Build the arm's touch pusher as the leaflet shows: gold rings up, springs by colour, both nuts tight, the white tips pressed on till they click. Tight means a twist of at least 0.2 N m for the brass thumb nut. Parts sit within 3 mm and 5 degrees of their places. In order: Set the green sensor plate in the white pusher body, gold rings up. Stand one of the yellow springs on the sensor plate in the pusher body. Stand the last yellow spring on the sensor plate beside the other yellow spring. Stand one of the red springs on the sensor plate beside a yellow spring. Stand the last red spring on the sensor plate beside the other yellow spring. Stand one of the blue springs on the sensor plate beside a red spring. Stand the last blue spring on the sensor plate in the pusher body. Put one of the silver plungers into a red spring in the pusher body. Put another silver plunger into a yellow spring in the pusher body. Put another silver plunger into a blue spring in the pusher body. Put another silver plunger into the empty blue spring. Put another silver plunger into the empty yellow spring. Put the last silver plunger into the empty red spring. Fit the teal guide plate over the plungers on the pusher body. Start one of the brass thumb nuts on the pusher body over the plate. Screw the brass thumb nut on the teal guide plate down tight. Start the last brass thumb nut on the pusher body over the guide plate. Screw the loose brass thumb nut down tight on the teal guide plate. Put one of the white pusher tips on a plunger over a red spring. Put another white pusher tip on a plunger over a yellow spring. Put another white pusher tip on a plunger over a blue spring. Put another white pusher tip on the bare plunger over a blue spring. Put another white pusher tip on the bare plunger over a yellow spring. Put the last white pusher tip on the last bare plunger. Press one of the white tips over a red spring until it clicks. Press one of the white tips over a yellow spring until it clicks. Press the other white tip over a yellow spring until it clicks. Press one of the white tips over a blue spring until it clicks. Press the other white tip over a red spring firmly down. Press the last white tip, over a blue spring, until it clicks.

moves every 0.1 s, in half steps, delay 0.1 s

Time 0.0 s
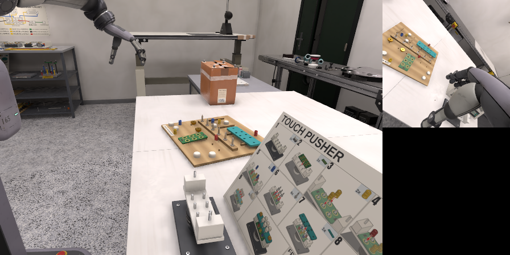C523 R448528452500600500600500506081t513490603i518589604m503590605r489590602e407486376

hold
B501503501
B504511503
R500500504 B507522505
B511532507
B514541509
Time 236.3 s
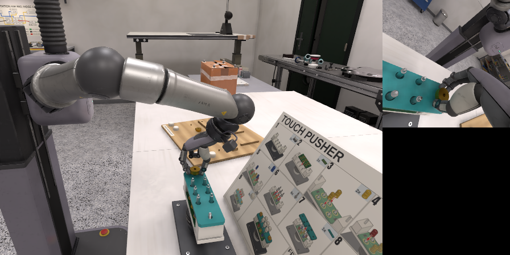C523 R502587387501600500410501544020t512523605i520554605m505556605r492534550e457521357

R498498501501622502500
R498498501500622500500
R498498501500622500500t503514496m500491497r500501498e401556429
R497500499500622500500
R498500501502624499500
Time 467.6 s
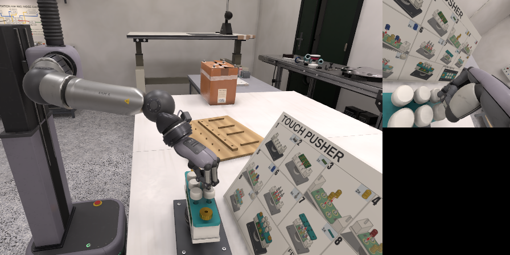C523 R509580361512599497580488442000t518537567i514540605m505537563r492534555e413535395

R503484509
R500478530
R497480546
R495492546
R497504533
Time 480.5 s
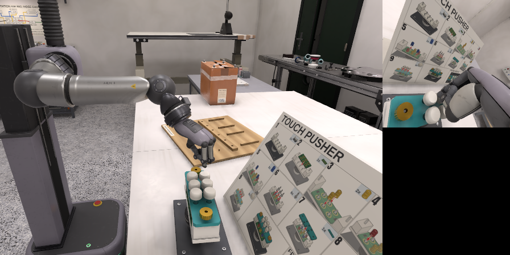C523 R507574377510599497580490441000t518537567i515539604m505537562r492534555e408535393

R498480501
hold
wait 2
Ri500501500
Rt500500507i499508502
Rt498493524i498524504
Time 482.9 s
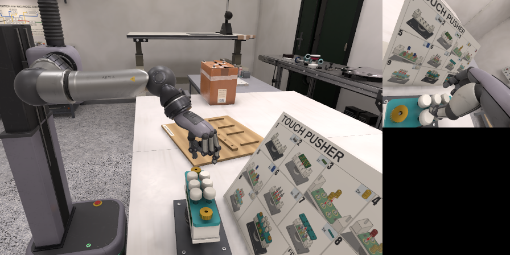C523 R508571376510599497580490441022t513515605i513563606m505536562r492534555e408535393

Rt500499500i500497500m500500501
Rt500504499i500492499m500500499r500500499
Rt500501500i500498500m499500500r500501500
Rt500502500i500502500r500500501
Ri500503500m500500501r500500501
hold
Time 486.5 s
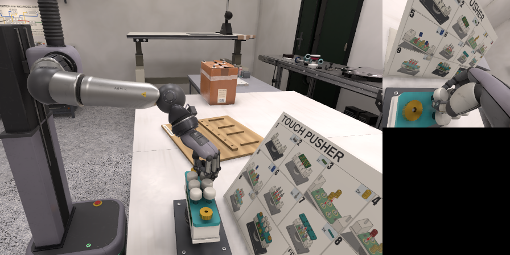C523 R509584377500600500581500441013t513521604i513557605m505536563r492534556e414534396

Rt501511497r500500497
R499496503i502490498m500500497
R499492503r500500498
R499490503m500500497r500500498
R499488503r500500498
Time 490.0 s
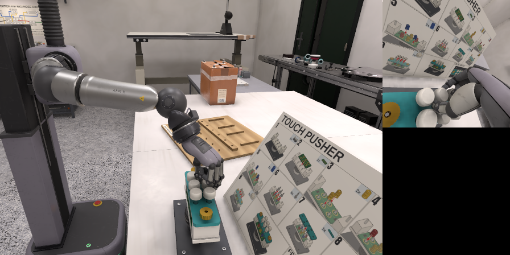C523 R510584369500600500581500441013t513521604i513557606m505536562r492534555e417534398

Rt500502500i500496499
Rt501506499i501492498m500500499r500500499
Rt501511497i502489496m500500497r500500497
R498496501t501512497
R498492501t501513497i501489497m500500497
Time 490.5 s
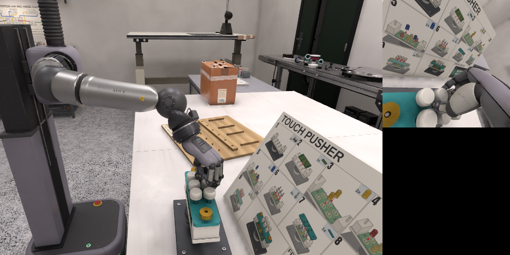C523 R510584369500600500581500441012t513521604i513555605m505536560r492534553e417534397

R499490503m500500497r500500498
R499488503r500500498
Rm500500497r500500498
hold
Rm500500498r500501498
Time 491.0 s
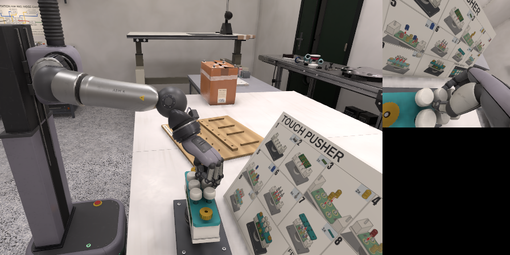C523 R510583369500600501581501441012t513521605i513555605m506536555r492534550e417534397

hold
Rm500501498r500501498
Rt501511497i502490497
Rt500505499i500496499m500500499r499500500
Rt500499500i500501500m500499501r500500501
Rt500498500i500502500
Rt500497500i500503500
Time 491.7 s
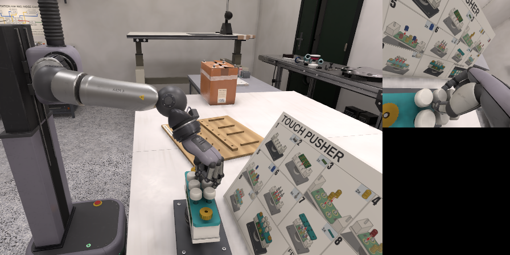C523 R510582369500600500581500441015t513519605i513557606m506536554r491535549e417534397

Rt500496500i500504500
Rt500497500i500504500m500500501r500499501
Rt500499500m500500504r500499503
Rt500501500i500501500m500500505r500499505
R499498503m500500505
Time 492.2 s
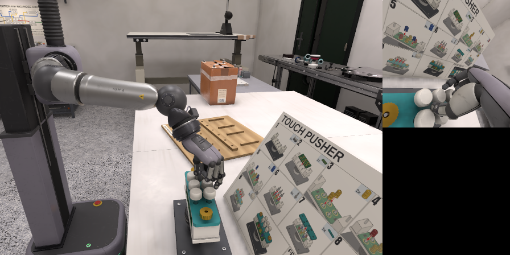C523 R510582369500600500581500441020t512516605i513561606m506536558r492534552e417534397

R498496501m500500504r500500503
R499486492r500500502
R502474480
R503476467
R505490458
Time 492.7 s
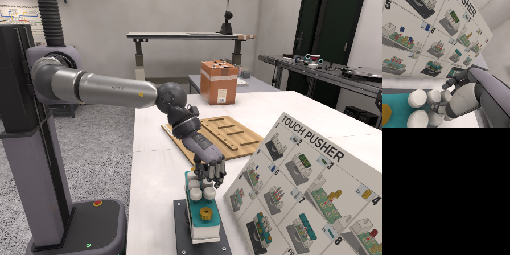C523 R510579365500600501581500441019t513517605i513561606m506536562r492534555e418533398

R503512465
R500528481
R499526496m500501501
hold
hold
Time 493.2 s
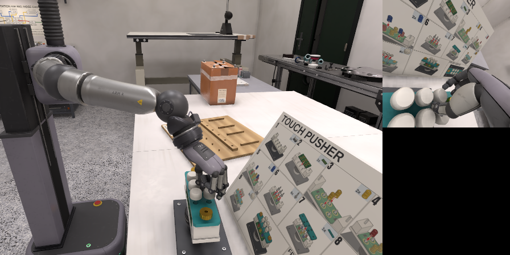C523 R511584361500600500581500441019t513517605i513561606m506537562r492534555e421534400

hold
Rt500504500i500496500
Rt500506500i500494500
Rt500506500i500494500
Rt500506500i500494500
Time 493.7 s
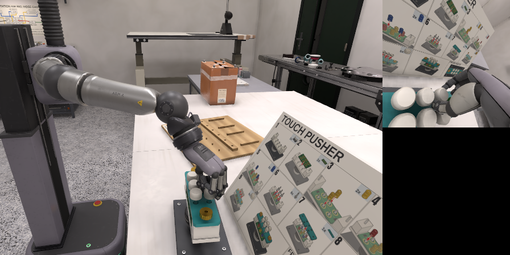C523 R511584361500600500581500441014t513521605i513557606m506537563r492534555e421534400

Rt500504499i500495499
Rt500508497i501491497m500500498r500500499
Rt501512496i502488496m500500497r500500497
R499496503
R499492503t501513497i502489497m500500497
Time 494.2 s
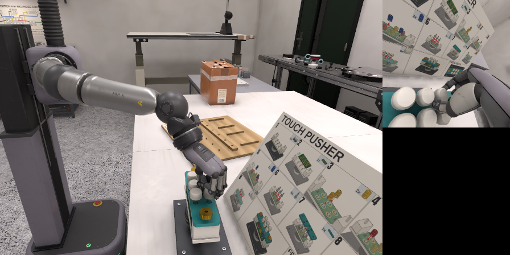C523 R511584361500600500581500441012t513522604i513555605m506537560r492534553e421534400

R499490503r500500498
R499488503m500500497r500500498
R499488503
Rm500500497r500500498
hold
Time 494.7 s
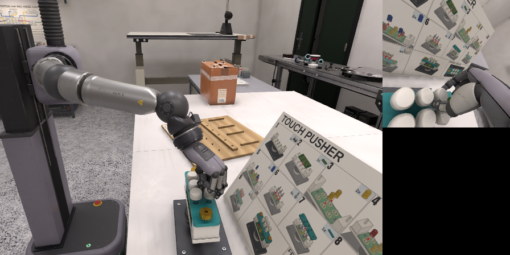C523 R511583361500600500581501441012t513521605i513555605m506537556r492534550e421534400

hold
Rt500511497i501490497m500500498r500501499
Rt500505499i500496499m500500499r500500499
Rt500499500i500501500m500500501r500500501
Rt500498500i500502500
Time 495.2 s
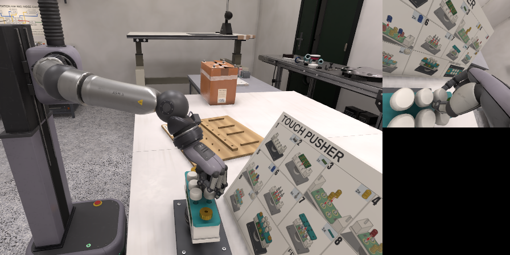C523 R511583361500600500581500441014t513520605i513556605m506537554r492534549e421533400

Rt500497500i500503500r500500501
Rt500496500i500504500
Rt500497500m500500501
Rt500499500m500499504r500500503
Rm500500505r500500504
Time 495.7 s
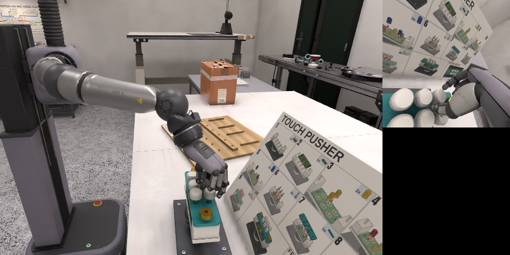C523 R511582361500600500581500441020t513517605i513561605m506537557r492534550e421533400

Rt500501500m499500505r500500504
Rr500500503
R490486501
R478474499m500500501
R463476498
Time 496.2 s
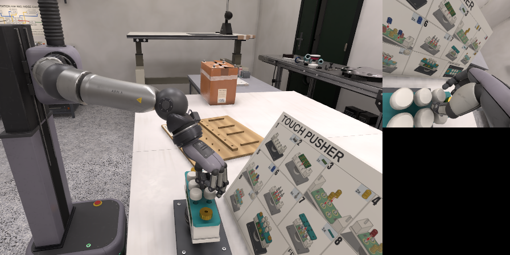C523 R509581361500600500581500441019t513517605i513562606m505537562r492534555e419533399

R454492497
R463512498
R481526500
R494524502
R499514503
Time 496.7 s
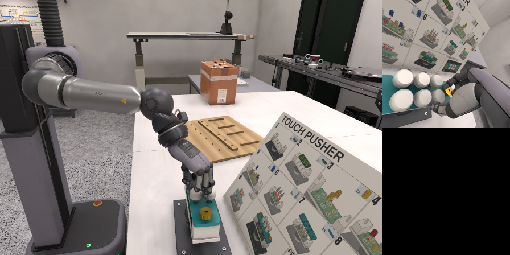C523 R503583360500600500581500441019t513517605i513562606m505537562r492534555e412535395

hold
hold
hold
Rt500503500i500497500
Rt500506500i500494500
hold
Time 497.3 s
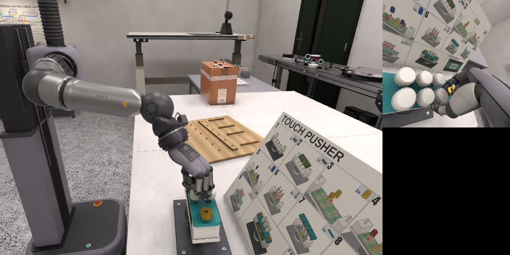C523 R503584360500600500581500441015t513520605i513559606m505537562r492534555e412535395

Rt500506500i500494500
R499498503t500503499i500496499
Rt501507498i501492498m500500499r500500499
Rt501511497i502489497m500500497r500500497
Rt501512497i502489497
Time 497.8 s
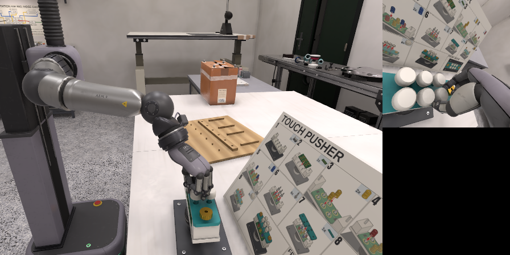C523 R503584360500600500581500441012t513522605i513556605m505537561r492534554e412535395

Rt501513497i502488497m500500497
R499494503i501488497m500500497r500500498
R499492503r500500498
R499490503m500500497r500500498
R499490503
